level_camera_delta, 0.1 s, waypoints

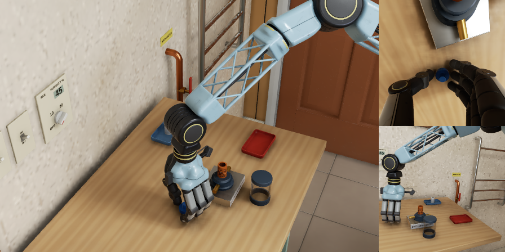R -15 1057 1024, -1 100 0, 70 0 -72, 38, tips 0 -30 176, 30 25 177, 0 31 179, -30 26 177. Camera 1083, 0 61 79, 100 0 0

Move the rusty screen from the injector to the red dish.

R500500500500499500512t500492500i500510501m500506499r500509501
